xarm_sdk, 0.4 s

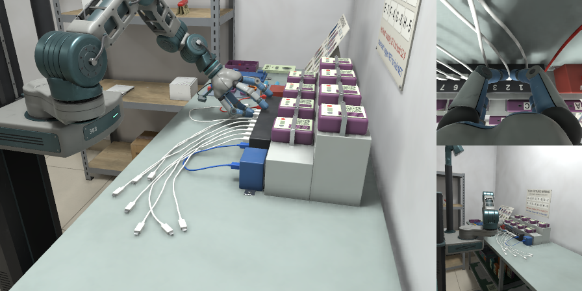R 525 316 853, 71 3 -71, 47 73 50, 78, tips 0 -14 157, 14 0 157, 0 83 158, -87 0 158. Base. Camera 743 -795 1276, -26 86 -44, 96 28 -1
arm.set_servo_cartesian([525.2, 316.1, 852.5, 144.8, 30.1, 127.5])
arm.set_gripper_position(412)
arm.move_thumb(0.0, -13.8, 156.7)
arm.move_index(14.0, 0.0, 157.2)
arm.move_middle(0.0, 83.0, 157.9)
arm.move_ring(-86.9, 0.0, 157.7)
base.move(0.0, 0.0, 0.0)

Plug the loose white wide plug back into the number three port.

arm.set_servo_cartesian([537.2, 313.5, 853.8, 144.6, 30.2, 127.1])
arm.set_gripper_position(407)
arm.move_thumb(0.0, -12.0, 158.1)
arm.move_index(13.7, 0.0, 157.9)
